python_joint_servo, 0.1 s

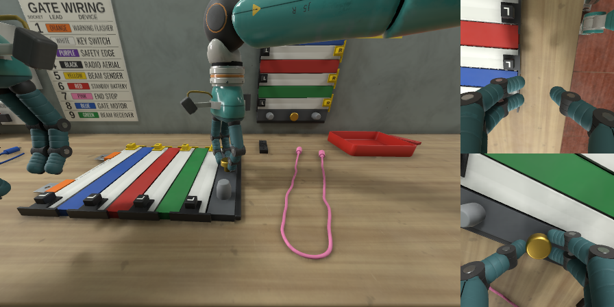R joints 92 26 -71 72 -96 89 -139, 515 4 901, 0 0 -100, 92 40 0, 23, tips 0 -21 145, 12 19 147, -12 19 147. L joints 91 81 -75 129 -83 81 -113, 360 233 963, 0 0 -100, -100 2 0, 29, tips 0 24 145, 12 -22 146, -12 -23 146. Torso joints 471. Base. Head 0 24. Camera 200 0 1056, 91 0 -41, 0 -100 0
right.servo_j([1.608, 0.454, -1.240, 1.262, -1.682, 1.549, -2.427])
right.gripper.move(0.023)
right.move_thumb(0.000, -0.021, 0.145)
right.move_index(0.012, 0.019, 0.147)
right.move_middle(-0.012, 0.019, 0.147)
left.servo_j([1.588, 1.407, -1.317, 2.252, -1.456, 1.419, -1.972])
left.gripper.move(0.029)
left.move_thumb(0.000, 0.024, 0.145)
left.move_index(0.012, -0.022, 0.146)
left.move_middle(-0.012, -0.023, 0.146)
torso.move(0.471)
base.move(0.000, 0.000, 0.000)
head.move(-0.002, 0.417)

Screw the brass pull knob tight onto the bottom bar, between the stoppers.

right.servo_j([1.616, 0.457, -1.255, 1.264, -1.671, 1.540, -2.791])
right.gripper.move(0.008)
right.move_thumb(0.000, -0.017, 0.144)
right.move_index(0.012, 0.016, 0.145)
right.move_middle(-0.012, 0.016, 0.145)
left.move_thumb(0.000, 0.023, 0.145)
left.move_index(0.012, -0.021, 0.146)
head.move(-0.005, 0.417)
